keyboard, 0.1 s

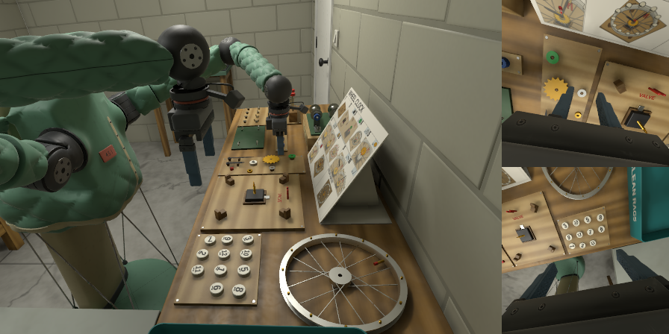R -119 280 539, 0 100 0, -10 0 -100, 110. L 66 470 979, 0 100 0, -8 0 -100, 42. Base. Camera 559, -4 48 88, 100 8 0

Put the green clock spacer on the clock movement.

L> d11 f4 w20
